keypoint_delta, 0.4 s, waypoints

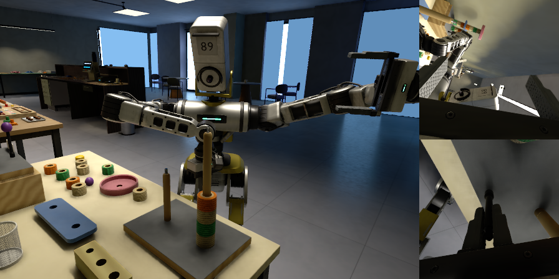R -8 406 765, 0 100 0, -76 0 -65, 10. L 316 34 597, -99 -2 11, 0 -99 -14, 110. Base. Camera 533, 1 28 96, 100 -2 0

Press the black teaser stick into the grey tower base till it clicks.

R500507501492501493507501506 B500500500
